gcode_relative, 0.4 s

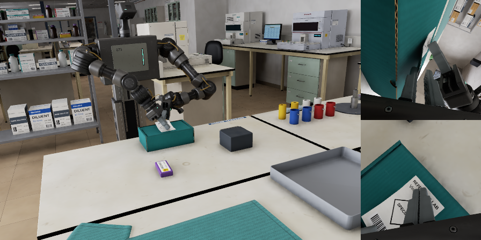R 614 40 96, 29 50 -82, 86 -51 -1, 0. L 524 48 105, 82 -48 -30, 34 0 94, 13. Base. Camera 1954 -398 587, -89 34 -31, 37 93 -6

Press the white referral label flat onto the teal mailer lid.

T1 G91 G1 X0.0 Y0.0 Z0.0 A0.0 B0.0 C0.0 S5.2
T2 G91 G1 X-25.1 Y50.9 Z20.5
